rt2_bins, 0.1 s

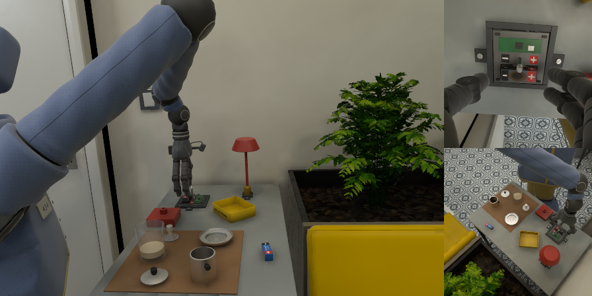R 579 210 886, 1 1 -100, -47 -88 -1, 76, tips 0 -51 177, 15 48 178, -15 48 178. Base. Camera 297 -928 1279, 35 91 -22, 93 -37 -6

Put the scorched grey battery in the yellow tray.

0 128 128 122 128 128 128 126 128 128 128 128 128 128 128 128 128 128 128 128
